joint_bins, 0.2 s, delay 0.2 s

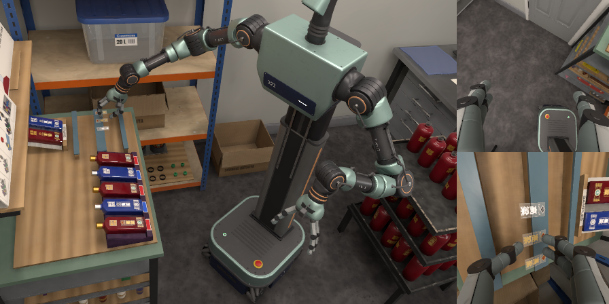R joints -10 57 66 57 -41 13, 424 -693 80, 40 -24 -88, 76 -45 47, 29, tips 0 -24 145, 12 23 146, -12 23 146. L joints -10 41 137 32 -92 119, 421 309 252, 43 0 -90, 0 -100 0, 126, tips 0 75 145, 12 -74 147, -12 -74 147. Torso joints 825. Base. Camera 1190 547 1331, -58 -41 -71, -67 73 13

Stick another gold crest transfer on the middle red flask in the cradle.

139 121 115 127 128 116 60 128 128 128 128 128 128 128 128 128 128 128 128 128 128 128 255 128 128 128 128 128 128 128 128 128 128 128 128 128
